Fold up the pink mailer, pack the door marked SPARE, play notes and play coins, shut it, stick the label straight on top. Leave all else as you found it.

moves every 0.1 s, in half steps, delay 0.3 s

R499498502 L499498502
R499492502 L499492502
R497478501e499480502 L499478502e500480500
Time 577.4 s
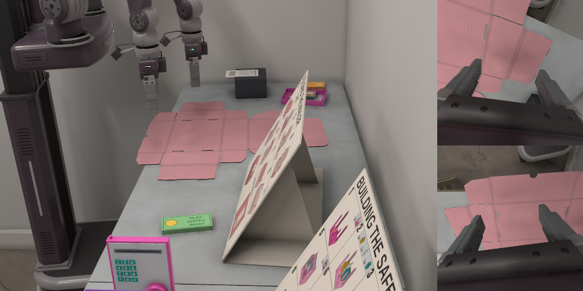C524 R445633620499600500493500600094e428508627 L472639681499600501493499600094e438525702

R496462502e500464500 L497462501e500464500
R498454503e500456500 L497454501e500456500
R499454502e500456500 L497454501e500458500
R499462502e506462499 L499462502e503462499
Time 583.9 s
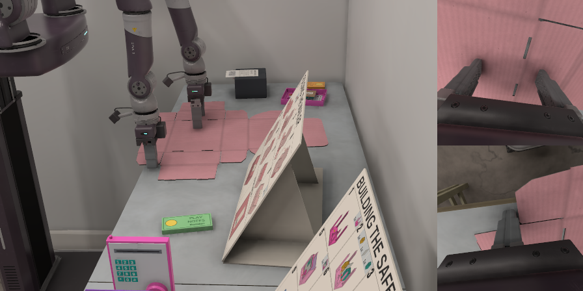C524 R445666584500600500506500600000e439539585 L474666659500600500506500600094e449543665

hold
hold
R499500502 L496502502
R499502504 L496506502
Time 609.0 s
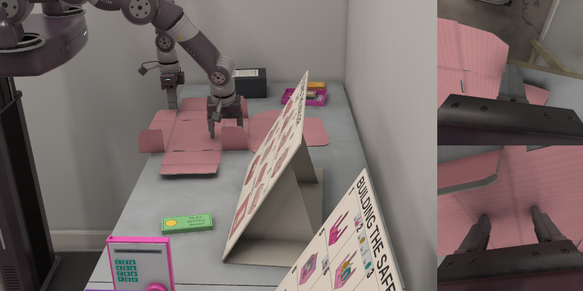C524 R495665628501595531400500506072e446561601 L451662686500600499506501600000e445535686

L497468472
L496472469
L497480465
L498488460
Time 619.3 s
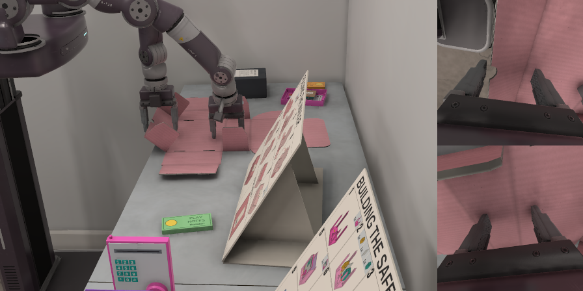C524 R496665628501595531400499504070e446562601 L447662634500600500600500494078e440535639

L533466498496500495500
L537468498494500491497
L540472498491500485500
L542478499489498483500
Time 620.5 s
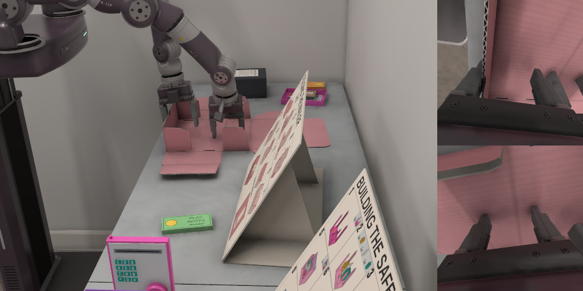C524 R496665628501595531400499504070e446562601 L463661633508600495599492494076e443536644

L500518500504500508500
R496508502 L500512500
R496496502 L498512499
R497476501500500500506
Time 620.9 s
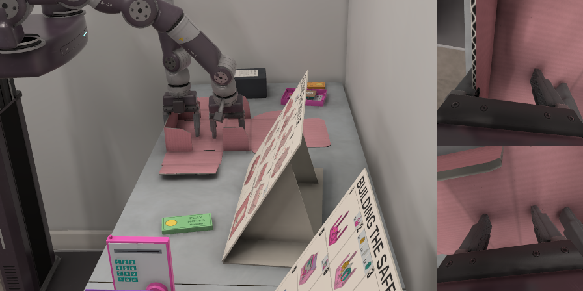C524 R496665628501595531400500504070e446562601 L463665634498600501600502494075e444542644

R502440494497500498500
R503414485493502500512
R505408474490504501500
R508418462489504502521
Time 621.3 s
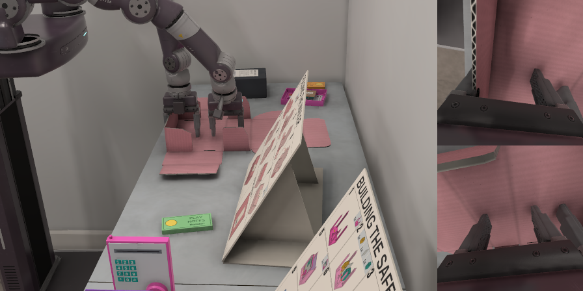C524 R496659627502595530400500504070e446556601 L463666633499600501600501494075e444542644

R516444436489502502500
R520476415486500503507 L497510501
R521512411486500503500
R518536421487500501500
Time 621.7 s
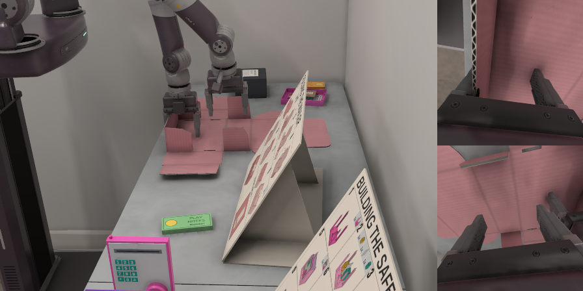C524 R498642619502597523400501507091e446541598 L463666633500600501600500494075e444542644

R510530452490500501500
R504510483
hold
hold
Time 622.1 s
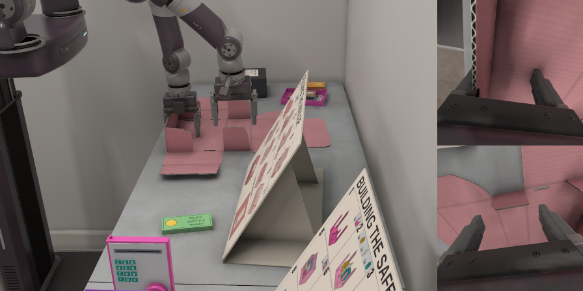C524 R502647603501599515400500506094e447547592 L463666633500600501600500494075e444542644

R500532500
R501562498
R497564498
R493548500
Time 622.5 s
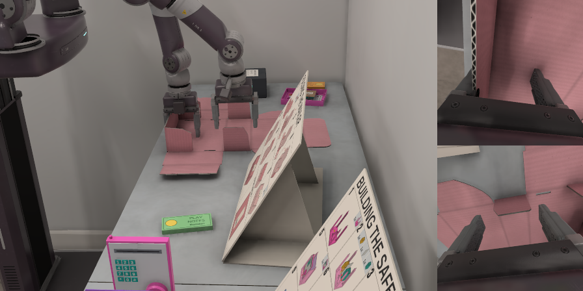C524 R502649603501599514400500507094e448549592 L463666633500600501600500494075e444542644

R490526501
R490508501
R490496501
R489494502
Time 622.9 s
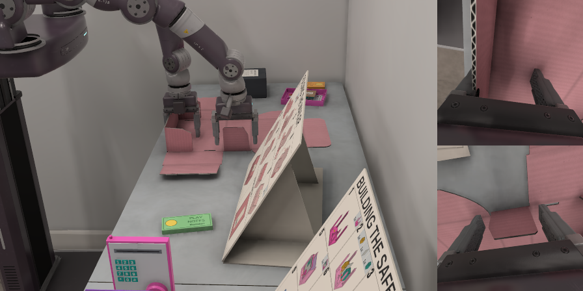C524 R501660603501599514400500507094e448558592 L463666633500600501600500494075e444542644

R490490501
R490484501
R487480501
R483478503
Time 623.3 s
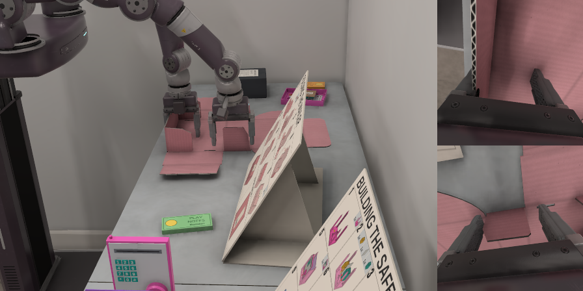C524 R499659603501599514400500507094e447555592 L463666633500600501600500494075e444542644

R474476502
R470474502
R460474502
R452476504499498504496
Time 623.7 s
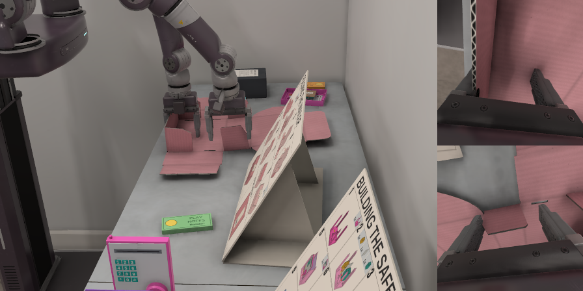C524 R497654603503599514400502507094e446548592 L463666633500600501600500494075e444542644

R445482504
R439488505500500507495
R439496505500500507500
R439506505500500507484
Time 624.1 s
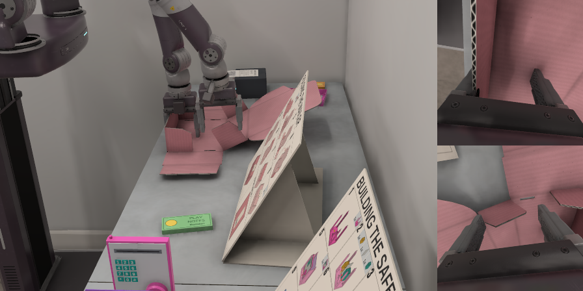C524 R490647603504599514400503506092e443537593 L463666633500600501600500494075e444542644

R445516507
R453524510
R468522508
hold
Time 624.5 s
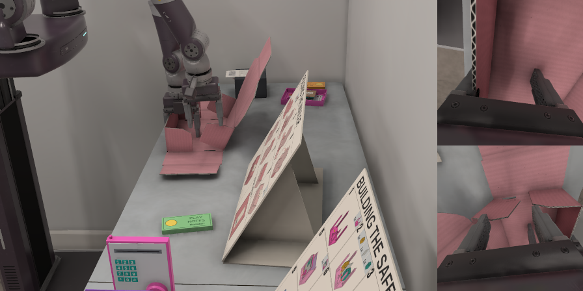C524 R479646604505599514400504507073e440530594 L463666633500600501600500494075e444542644

hold
hold
R496508499501498506497
R493504500501498506493
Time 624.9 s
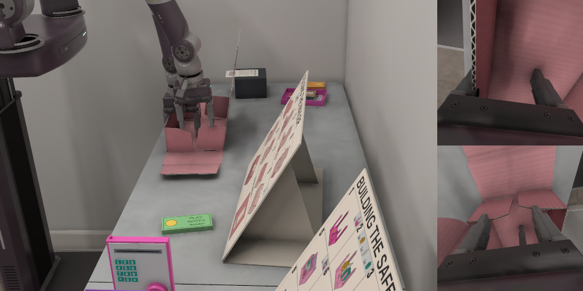C524 R475647605504599514400503507072e439530594 L463666633500600501600500494076e444542644

R487504501
R482508502
R485510505
R493510503
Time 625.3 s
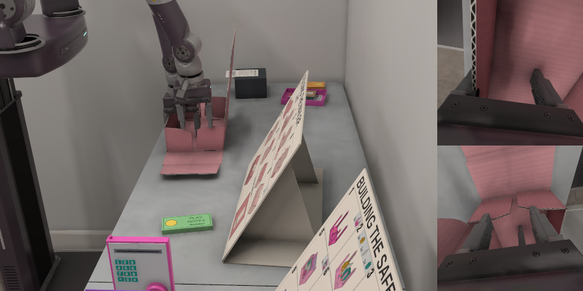C524 R475647605502599514400501506065e439530594 L463666633500600501600500494075e444542644

R494510501
hold
hold
L494494501501500506511
L493470503
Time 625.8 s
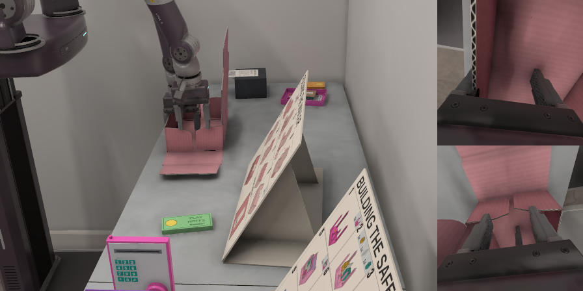C524 R473647606502599514400501506064e439530594 L463666633500600501600500494075e444542644

L493426503501500503500
L496394507498500499493
L502392523498492499500
L507410548500480500483
L513446583500466500500
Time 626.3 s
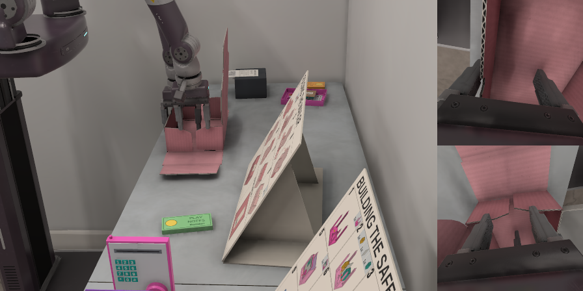C524 R473647605502599514400501506065e439530594 L463655634499600501600501494082e442529646

L518482610500454500484
L521500624502448501500
L521502624502446501483
L519500625502446501500
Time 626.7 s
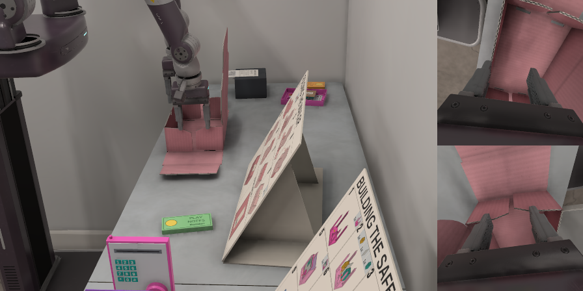C524 R473647605501599514400501506065e439530594 L465639646501600499599500512049e442517659

L520500623502446501487
L524504616502440501500
L527510604502432501493
L529514584503426499500
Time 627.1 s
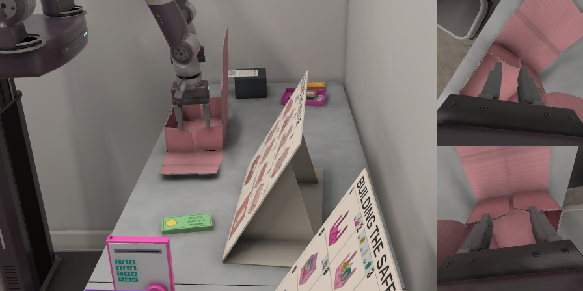C524 R473647605501599514400501506065e439530594 L470640673500600499587501550017e447516678

L529516569503422499492
L530520563501422498500
L530528563501426498500
L521558559502448501500
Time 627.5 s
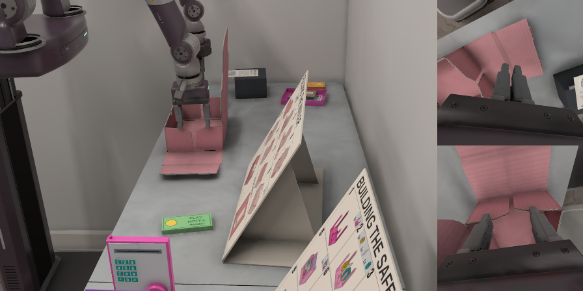C524 R473647606501599514400501506065e439530594 L476642693500600499551501586000e449521692

L512582551502474501500
L503560528501492498500
L499522509
hold
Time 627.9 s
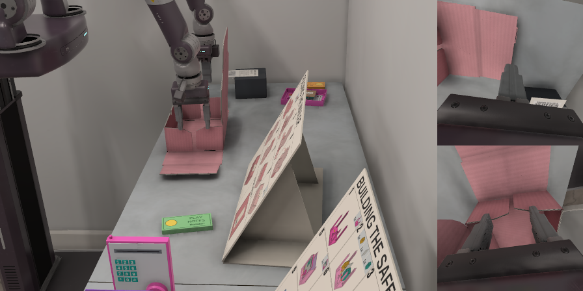C524 R473647606501599514400501506065e439530594 L481652706499600499508501600000e452534700

hold
hold
hold
L499498497
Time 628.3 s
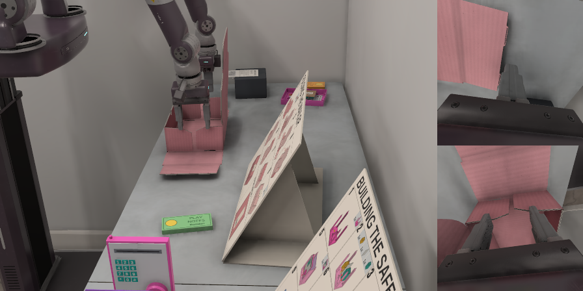C524 R473647606501599514400501506065e439530595 L481657708500600500507500600000e452537701

hold
L499498497
hold
hold
L497522501497498501500
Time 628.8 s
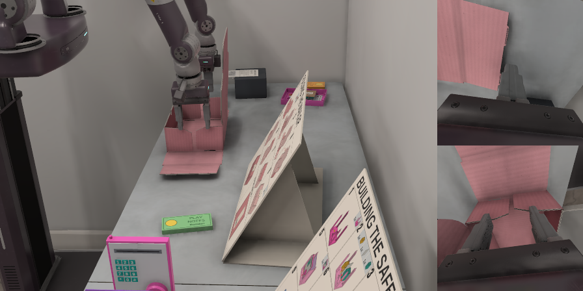C524 R473647606501599514400501506065e439530595 L482657708500600500507500600000e452537701

L496544502494498501500
L497540493493500500500
L497520483494500498500
L498492482493500500500
L497472483490500501500
